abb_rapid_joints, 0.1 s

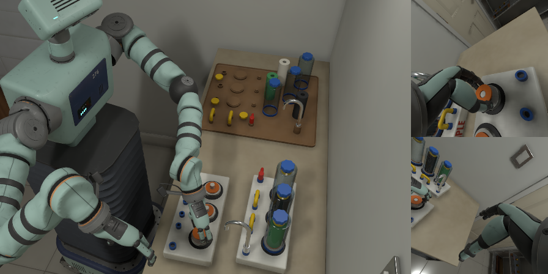R joints 39 74 10 110 114 -123 69, 471 -404 1127, 0 0 -100, 100 0 0, 81, tips 13 -10 103, 18 89 104, 3 90 105. L joints 86 1 -69 56 70 -67 55, 536 -197 894, 0 1 -100, -77 64 1, 37, tips 13 -13 104, 18 -62 105, 4 -62 105. Torso joints 242. Base. Camera 764 -700 1906, -26 62 -74, 93 38 0
T_ROB_R: MoveAbsJ [38.6,74.1,9.7,109.8,113.7,-122.9,68.6], vmax, fine, tool0;
T_ROB_R: g_MoveTo 80.6;
T_ROB_R: Set_thumb [12.6,-10.3,103.3];
T_ROB_R: Set_index [17.8,89.0,104.3];
T_ROB_R: Set_middle [3.4,89.6,105.3];
T_ROB_L: MoveAbsJ [85.6,1.2,-68.5,56.2,69.6,-66.6,55.0], vmax, fine, tool0;
T_ROB_L: g_MoveTo 36.8;
T_ROB_L: Set_thumb [13.0,-12.7,104.3];
T_ROB_L: Set_index [18.3,-61.8,105.2];
T_ROB_L: Set_middle [3.7,-62.4,104.8];
Set_torso [242.4];
Set_base [0.0,0.0,0.0];

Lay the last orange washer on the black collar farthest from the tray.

T_ROB_L: MoveAbsJ [85.5,1.2,-68.6,56.2,69.5,-66.5,55.0], vmax, fine, tool0;
T_ROB_L: g_MoveTo 21.9;
T_ROB_L: Set_thumb [12.5,-16.6,103.9];
T_ROB_L: Set_index [18.1,-59.3,104.8];
T_ROB_L: Set_middle [3.7,-60.7,104.4];
Set_base [-0.1,-0.1,0.0];
